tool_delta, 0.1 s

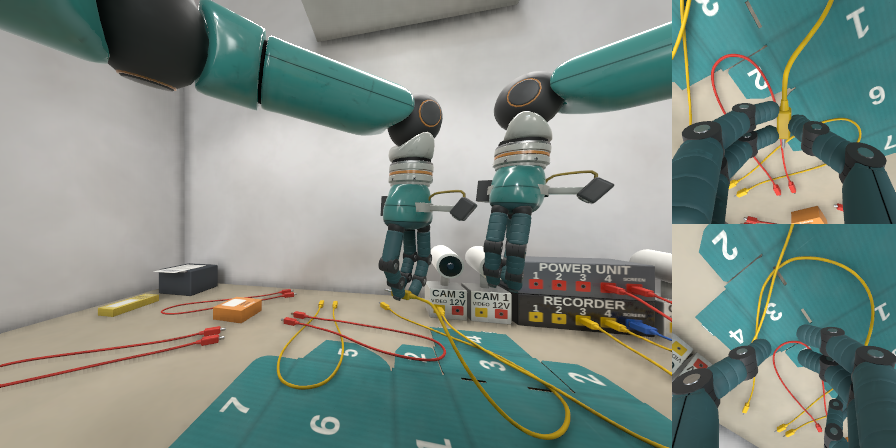R 237 72 311, -8 100 4, -70 -3 -71, 21, tips 0 -19 145, 12 18 147, -12 19 147. L 98 92 328, -5 100 6, -70 1 -72, 6, tips 0 12 145, 12 -12 146, -12 -11 146. Base. Head 7 0. Camera 1065, 0 0 100, 100 0 0

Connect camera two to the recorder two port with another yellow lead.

R501500500500500500501t500500500i500500500m500500500 L500500500500500500494t500481491i500517493m500517493 B500506501
